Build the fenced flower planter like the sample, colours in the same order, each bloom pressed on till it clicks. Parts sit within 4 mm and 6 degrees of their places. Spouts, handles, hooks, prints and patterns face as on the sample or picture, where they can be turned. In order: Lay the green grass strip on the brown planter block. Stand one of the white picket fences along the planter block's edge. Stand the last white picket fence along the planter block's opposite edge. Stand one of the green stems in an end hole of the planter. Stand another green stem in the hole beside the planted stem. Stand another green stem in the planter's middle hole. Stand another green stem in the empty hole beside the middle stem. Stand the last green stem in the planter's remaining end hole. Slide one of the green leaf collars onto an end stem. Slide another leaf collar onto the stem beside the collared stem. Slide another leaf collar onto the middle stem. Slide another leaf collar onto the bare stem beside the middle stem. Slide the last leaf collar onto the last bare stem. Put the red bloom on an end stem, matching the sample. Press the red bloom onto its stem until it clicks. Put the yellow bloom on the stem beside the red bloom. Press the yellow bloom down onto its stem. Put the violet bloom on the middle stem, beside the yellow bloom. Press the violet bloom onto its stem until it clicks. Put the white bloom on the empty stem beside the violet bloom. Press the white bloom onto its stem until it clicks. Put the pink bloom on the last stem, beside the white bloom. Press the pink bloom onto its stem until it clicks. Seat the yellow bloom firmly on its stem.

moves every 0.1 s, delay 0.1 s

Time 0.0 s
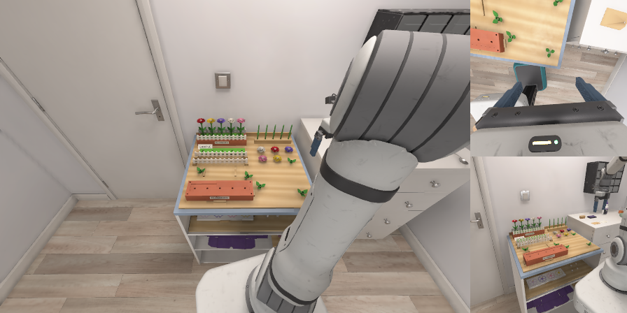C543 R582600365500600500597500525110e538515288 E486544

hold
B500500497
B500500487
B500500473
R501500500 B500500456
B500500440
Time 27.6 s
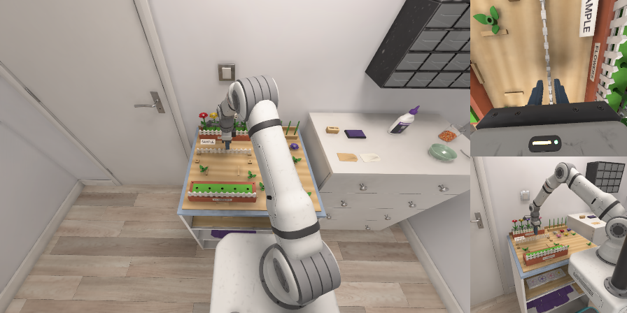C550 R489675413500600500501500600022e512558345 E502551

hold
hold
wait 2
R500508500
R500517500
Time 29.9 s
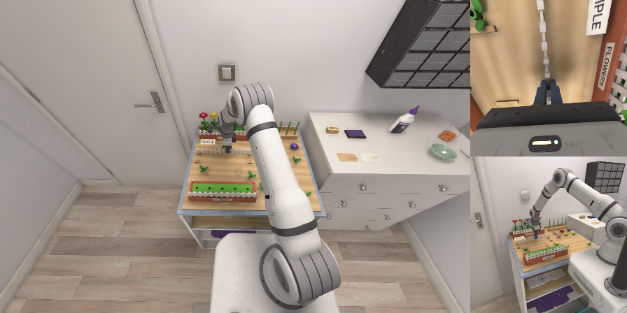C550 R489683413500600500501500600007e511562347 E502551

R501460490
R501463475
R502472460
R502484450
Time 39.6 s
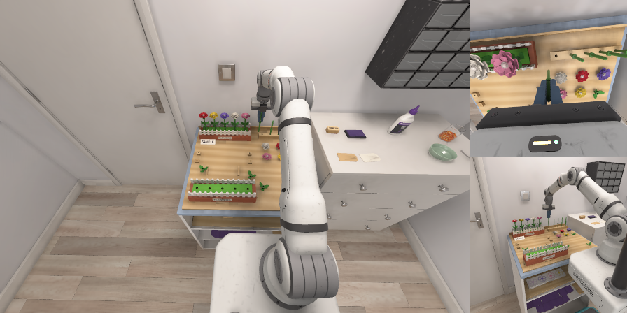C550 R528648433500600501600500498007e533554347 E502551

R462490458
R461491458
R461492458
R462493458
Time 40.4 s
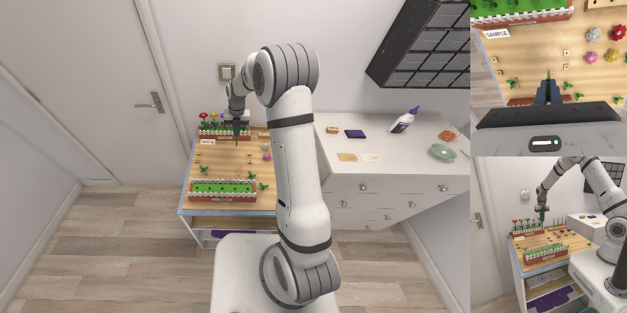C550 R497643399500600501600500498007e519533324 E502551

R461497458
R461498458
R461499458
R462501458
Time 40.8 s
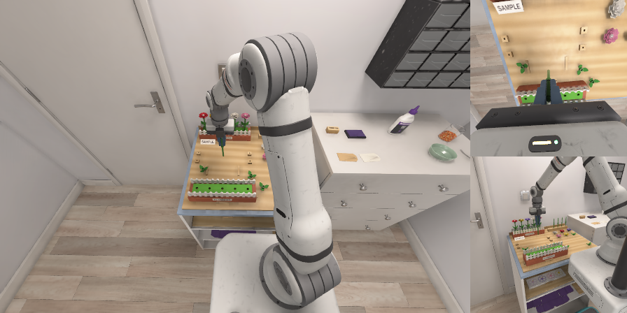C550 R481642381500600501600500498007e513528314 E502551

R462503458
R461505458
R462508459
R466516463
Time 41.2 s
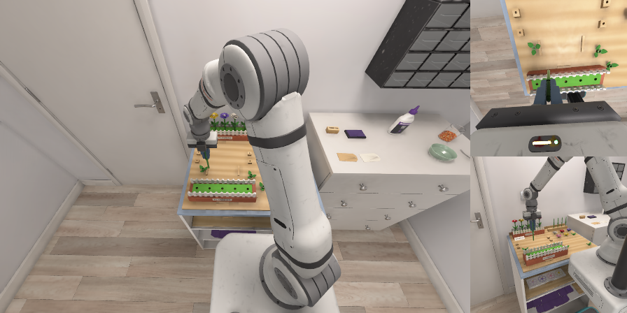C550 R464644364500600501600500498007e506526306 E502551

R472522470
R484523483
R494519493
R500511499
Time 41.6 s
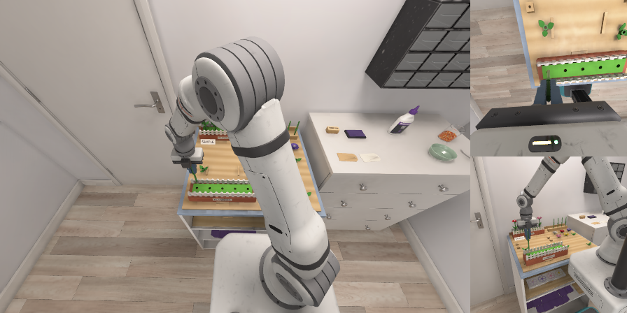C550 R455653353500600500600500498007e500529306 E502551

hold
hold
hold
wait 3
R500503495
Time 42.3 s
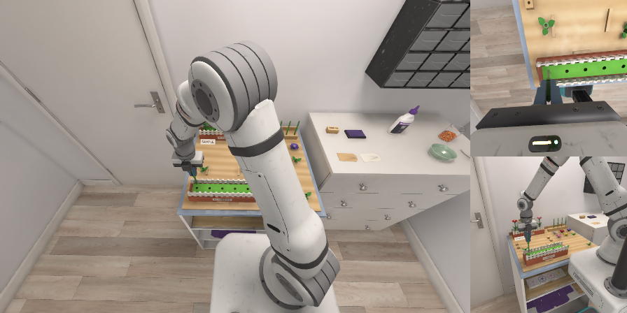C550 R455654353500600500600500498007e499529306 E502551

R500508490
R500512491
R500514495
R500514499
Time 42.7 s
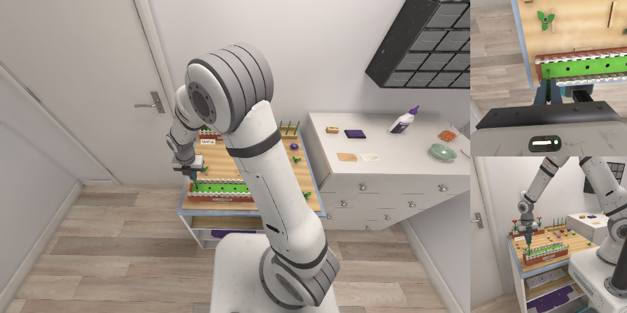C550 R455660350500600500600500498007e497530307 E502551

R500512500
R500511500
R500509500
R500506500
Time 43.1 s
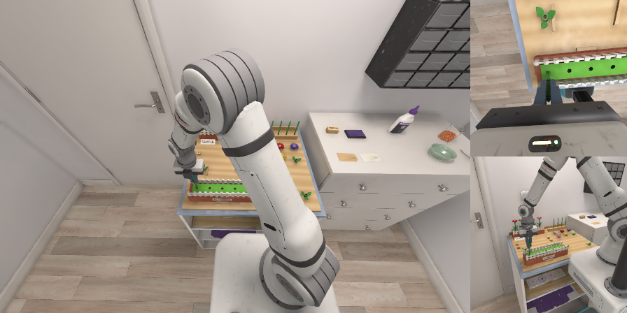C550 R455663350500600500600500498007e495532309 E502551

R500504500
hold
hold
R500508500
R500513500
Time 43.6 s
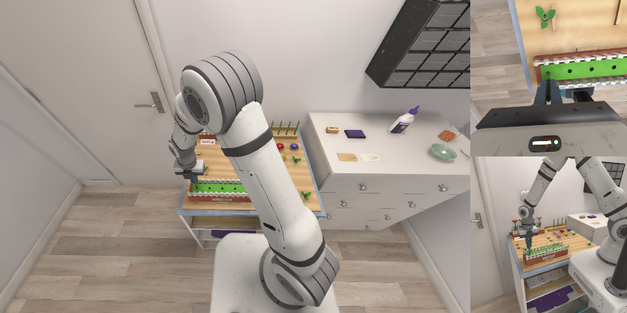C550 R455664350500600500600500498007e495533309 E502551

R500516500
R500517500
R500516500
R500515500
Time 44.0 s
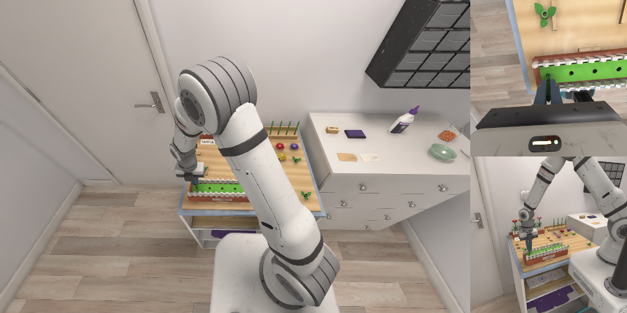C550 R455669350500600500600500498007e492535311 E502551

R500514500
R500514500
hold
hold
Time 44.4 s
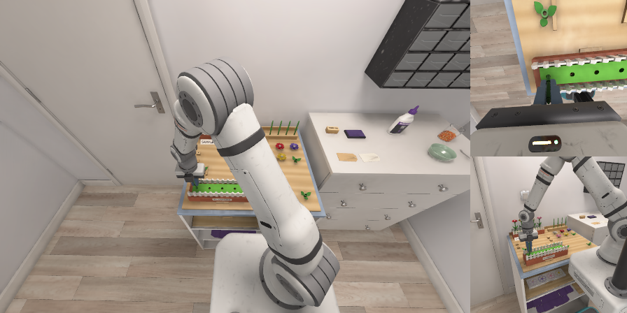C550 R454670351500600501600500498007e492536312 E502551

R500508500
R500505500
R500502500
R500499500500500500515
hold
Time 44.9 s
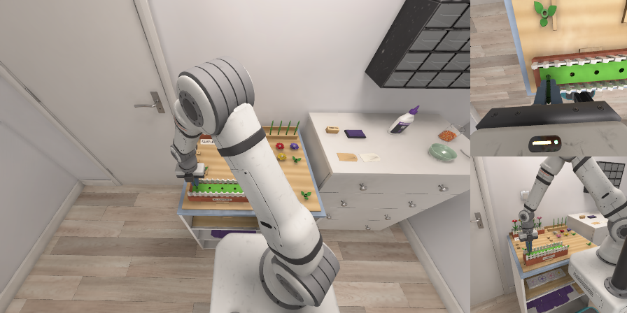C550 R455669350500600501600500498007e492535311 E502551

hold
hold
R500499500
hold
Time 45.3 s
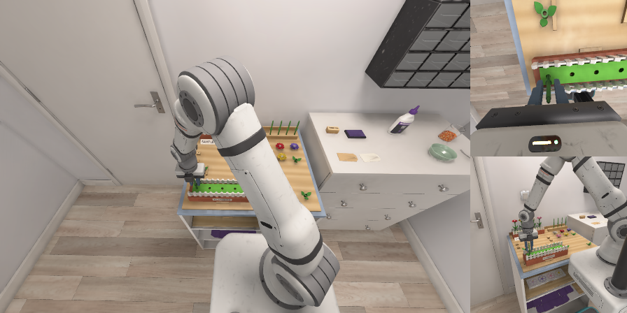C550 R455669350500600501600500498022e493535311 E502551

hold
hold
R500492500
R500482500
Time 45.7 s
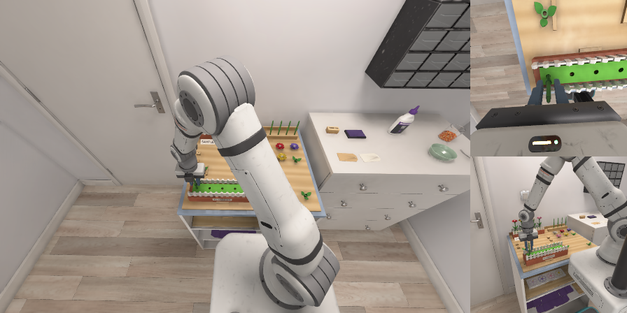C550 R455668350500600501600500498022e493535311 E502551

R500468500
R500457500
R502450502
R506449506
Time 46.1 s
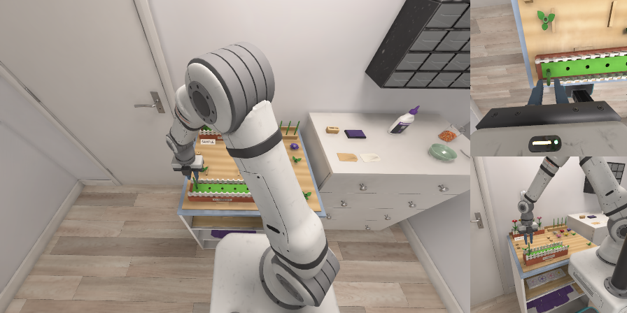C550 R455651350500600501600500498022e501527303 E502551

R516457516
R527467526
R534479534
R538488537
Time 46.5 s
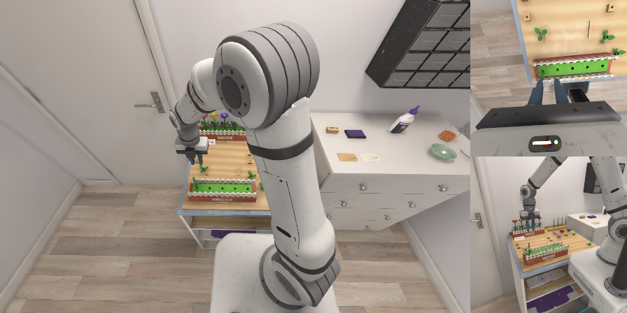C550 R465637360500600501600500498022e510522301 E502551

R539495538
R539499538
R540501538
R540503538
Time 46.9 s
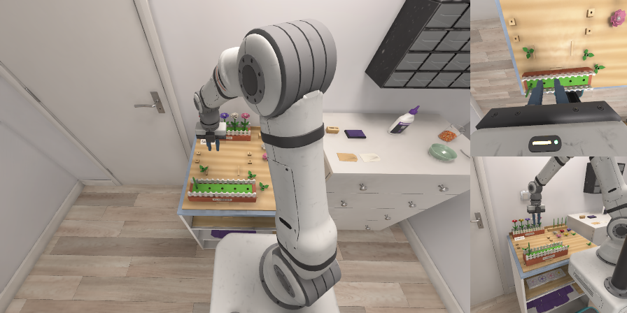C550 R482635376500600500600500498022e516524308 E502551

R539504539500500500500
R539505539
R539506538
R539506538
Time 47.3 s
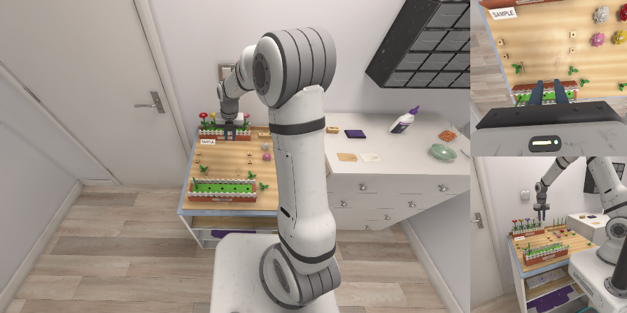C550 R500638394499600500600501498022e522528319 E502551

R539507538
R539508538
R539509538
R539509537
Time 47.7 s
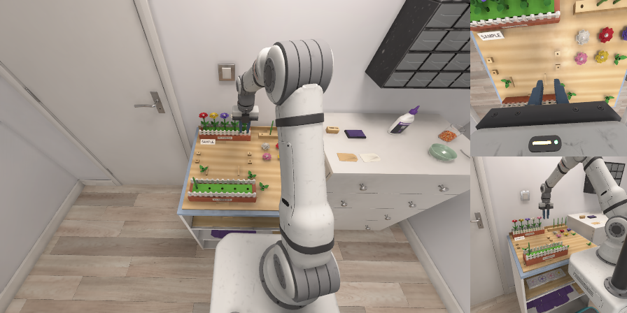C550 R514641409500600500600500498022e528536330 E502551

R539510537
R539510538
R539511538
R538512537
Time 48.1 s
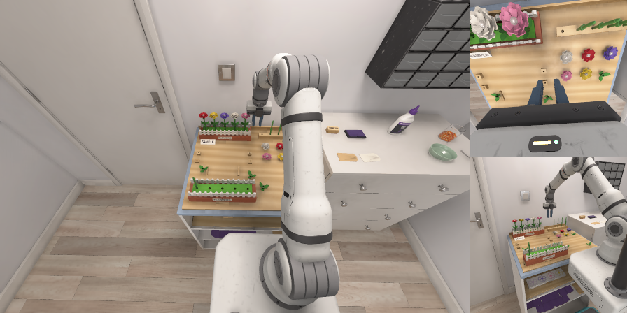C550 R531645425500600500600500498022e535547341 E502551

R538512537
R538512537
R536513535
R532513531
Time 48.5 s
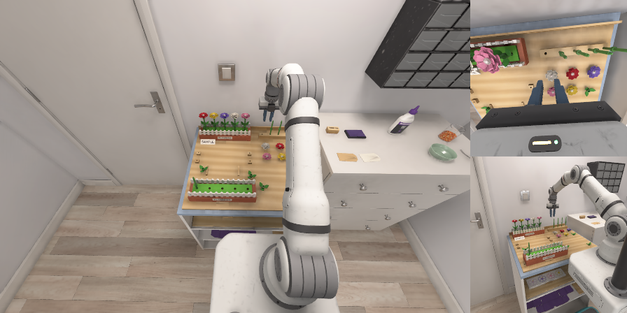C550 R548651442500600500600500498022e543563352 E502551

R523511523
R515508514
R507503506
hold
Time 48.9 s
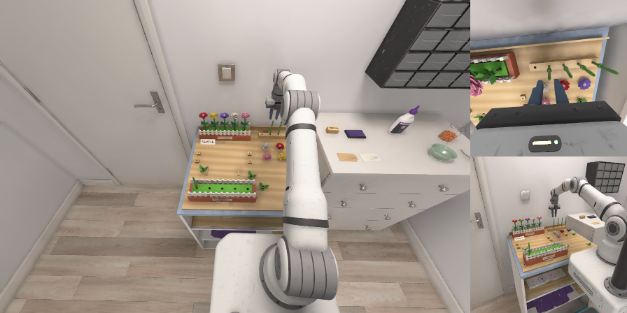C550 R554654447500600500600500498022e546574357 E502551

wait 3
R500500500
hold
hold
R500508500
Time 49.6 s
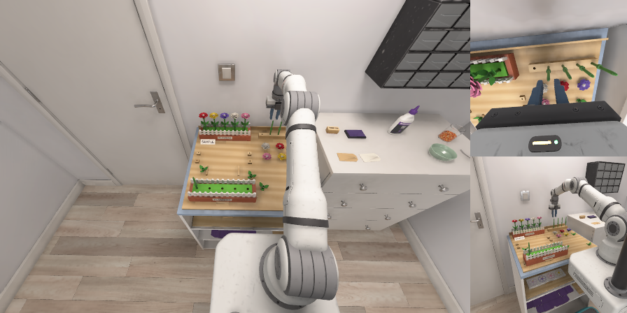C550 R554654448500600500600500498022e546574357 E502551

R500517500
R500528500
R500532499
R500529499
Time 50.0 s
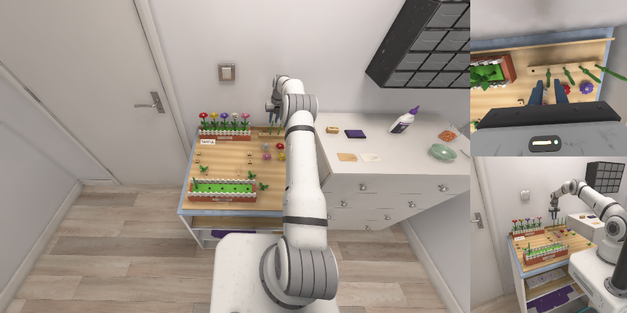C550 R554665448500600500600500498022e546578359 E502551

R500521500
R500513500
R500507500500499500478
R500503499
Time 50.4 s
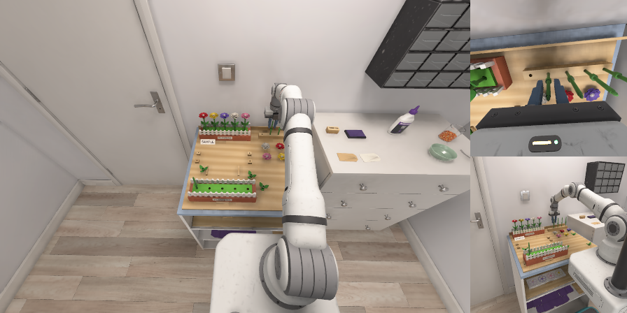C550 R554670448500600500600500499021e547582360 E502551

R500502499
hold
hold
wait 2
R500492500
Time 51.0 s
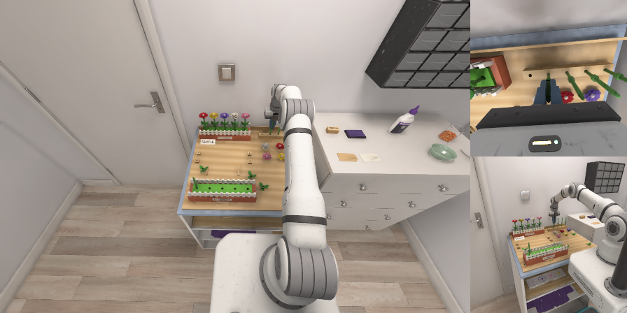C550 R554671448500600500600500499007e547582360 E502551

R500481500
R499466500
R497457497
R486459485
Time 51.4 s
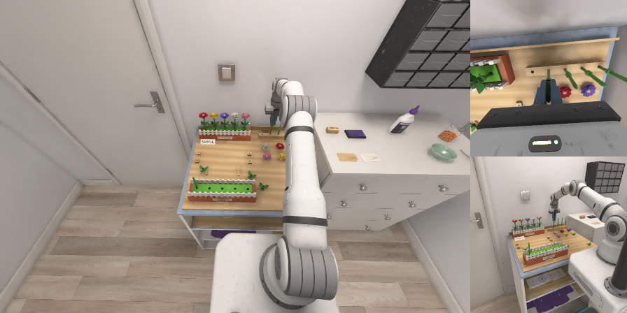C550 R553659447500600500600500499007e546575358 E502551

R474468470
R466478461
R463484459
R463489459
